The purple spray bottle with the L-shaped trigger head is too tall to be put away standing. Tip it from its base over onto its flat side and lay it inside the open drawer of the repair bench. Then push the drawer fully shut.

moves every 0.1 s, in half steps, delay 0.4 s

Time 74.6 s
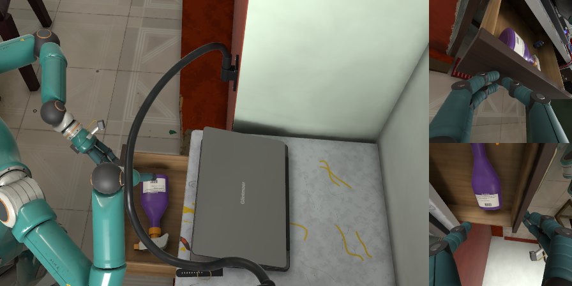C556 R451809424512586549401514498098t500442646i512557647m488556647e440810341 L435836449572557460502440420004t500511646i512490646m488490647e371808543

L593498494511498484500i500501501e529492455
L585498494511498486500
L577496493511500488500
L568496495508500489500
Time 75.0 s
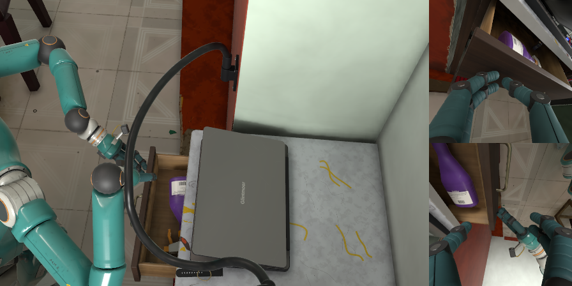C556 R451809424512586549401514498098t500442646i512557647m488556647e440810341 L456837447578551464496446416004t500511646i512489646m488490647e377807535

L560496496508500489500
L550496496508500491500
L542496496505500493500
L533496496503500495500
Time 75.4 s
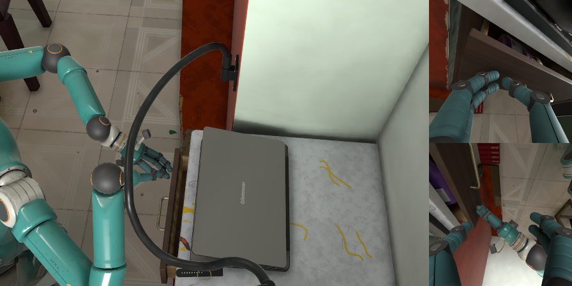C556 R451809424512586549401514498098t500442646i512557647m488556647e440810341 L473837446583547468492454411004t500511646i512490647m488490647e382806526

L525496497
L515496499
L508496500500500498500
hold
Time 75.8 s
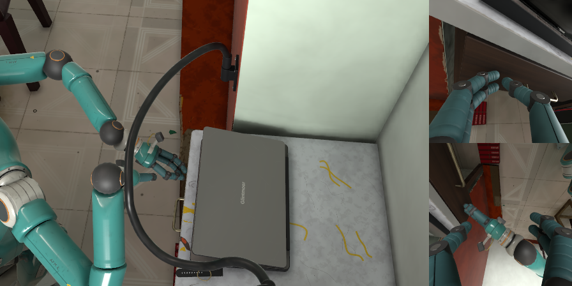C556 R451809424512586549401514498098t500442646i512557647m488556647e440811341 L483837446585544471490459409004t500511646i512490647m488490647e385805519

hold
hold
L509496498
L511496498
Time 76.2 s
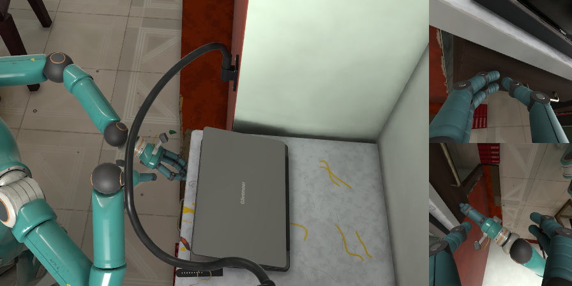C556 R451809424512586549401514498098t500442646i512557647m488556647e440811341 L486837446586543472490460409004t500511646i512490647m488490647e386806517

L511496498
L511496498i500499500
L511496498
hold
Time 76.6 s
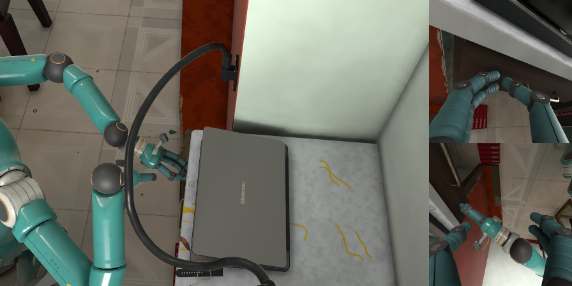C556 R451809424512586549401514498098t500442646i512557647m488556647e440811341 L486837446586543472490460409004t500511646i512491647m488490647e386806517

L509494498
L511494498
L510496500
L510496500i500500501
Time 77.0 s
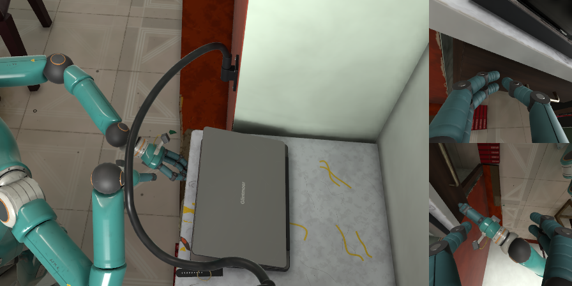C556 R451809424511586549401514498098t500442646i512557647m488556647e440811341 L487837445586543472490460409004t500511646i512490646m488490647e386806516

hold
L509496498i500499502
L511496498
hold
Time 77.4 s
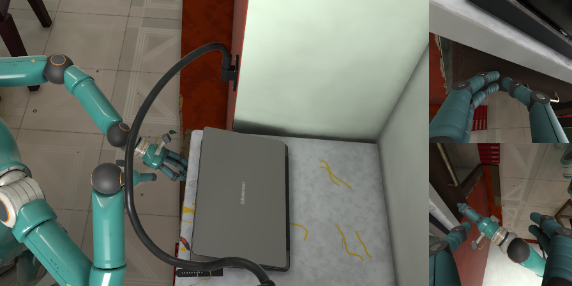C556 R451809424511586549401514498098t500442646i512557647m488556647e440811341 L488837445586543472490460409004t500511646i512490646m488490647e387805515

L508496500
L508496500
L511496498
L511496498
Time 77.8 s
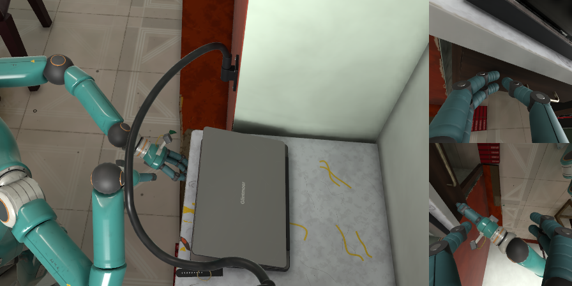C556 R451809424512586549401514498098t500442646i512557647m488556647e440811341 L489837445586543472490460409004t500511646i512490646m488490647e387805515

hold
L508498500i500499501
L510498500
L511496498
